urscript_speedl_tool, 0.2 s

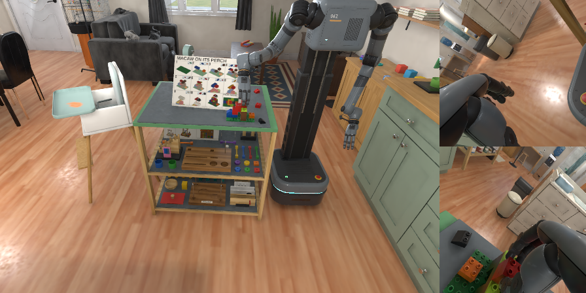R 154 610 1269, -1 100 -1, -2 -1 -100, 26, tips 17 24 123, 25 67 124, 6 67 125, -14 43 57. L 905 979 1412, 14 97 -20, 53 9 84, 96, tips 17 13 122, 29 -106 123, 6 -107 125, -18 -107 121. Base. Camera 1520, 1 59 81, 100 -2 0

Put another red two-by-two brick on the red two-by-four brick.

speedl(in_tool([0.000, 0.000, 0.000, 0.00, 0.00, 0.00]), a=5) # right
rq_move(178) # right
set_thumb([-0.005, -0.045, 0.010]) # right
set_index([0.000, 0.031, 0.006]) # right
set_middle([0.000, 0.031, 0.010]) # right
set_ring([0.000, 0.000, 0.000]) # right
speedl(in_tool([0.000, 0.000, 0.000, 0.00, 0.00, 0.00]), a=5) # left
rq_move(0) # left
set_thumb([0.000, 0.000, 0.000]) # left
set_index([0.000, 0.000, 0.000]) # left
set_middle([0.000, 0.000, 0.000]) # left
set_ring([0.000, 0.000, 0.000]) # left
set_base([0.000, 0.000, 0.00])
